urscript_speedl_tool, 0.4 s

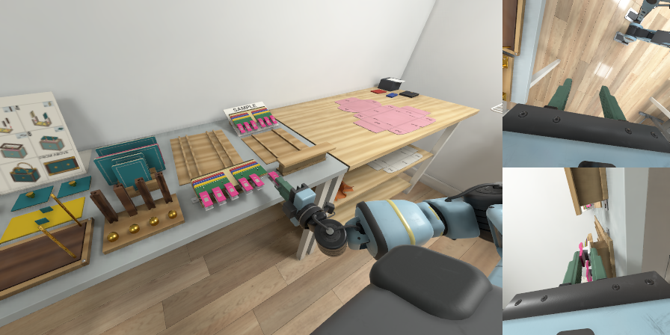R 88 403 429, -47 -1 88, 0 100 1, 16. L -423 255 -71, 0 100 0, 65 0 -76, 52. Base. Camera 467, 0 62 78, 100 0 0

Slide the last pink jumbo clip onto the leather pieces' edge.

speedl(in_tool([-0.041, 0.002, 0.002, 0.00, -0.02, 0.00]), a=5) # right
rq_move(224) # right
speedl(in_tool([0.000, 0.000, 0.000, 0.00, 0.00, 0.00]), a=5) # left
rq_move(136) # left
set_base([0.000, 0.000, 0.000])
